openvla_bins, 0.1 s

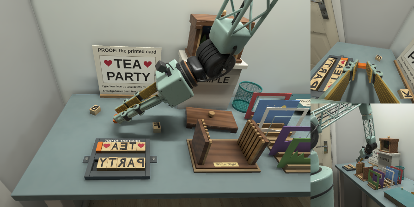R -112 32 599, -83 47 29, -6 -60 80, 33. Camera 471, 5 -80 -60

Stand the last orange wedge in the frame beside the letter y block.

125 130 121 129 137 116 1
